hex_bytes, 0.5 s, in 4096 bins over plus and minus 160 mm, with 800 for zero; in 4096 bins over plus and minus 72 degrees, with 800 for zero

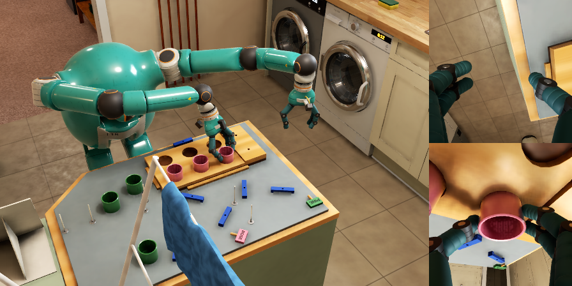R 17 1056 1278, 32 93 -19, 54 -1 84, 49, tips 0 -33 145, 12 33 147, -12 33 147. L 279 969 1325, -1 100 -1, -99 -1 -13, 70, tips 0 44 145, 12 -43 146, -12 -43 146. Base. Camera 1120, -1 62 78, 100 2 0

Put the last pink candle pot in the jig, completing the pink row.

8077FD8078008008007EC8006F48218008EB8128008E281A80080080080080080071A800800800800800800800800800800800800
